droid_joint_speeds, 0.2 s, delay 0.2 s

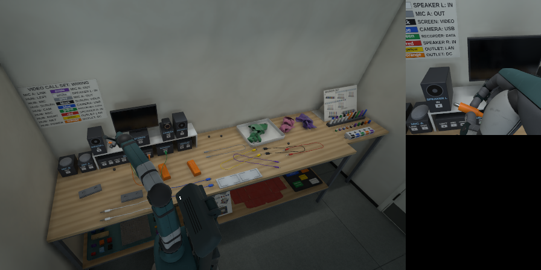R joints 73 2 90 36 55, 265 -549 381, 60 -27 -75, -41 -91 0, 2, tips 18 34 107, 19 56 108, 7 45 63. Torso joints 475. Base. Camera 104 498 1282, -27 -70 -66, -94 33 3

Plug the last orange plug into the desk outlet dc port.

[-0.01, 0.00, 0.00, 0.00, 0.00, 1.00, 0.000, 0.000, 0.000, 0.000, 0.000, 0.000, 0.000, 0.000, 0.000, 0.000, -0.267, 0.000, 0.00]
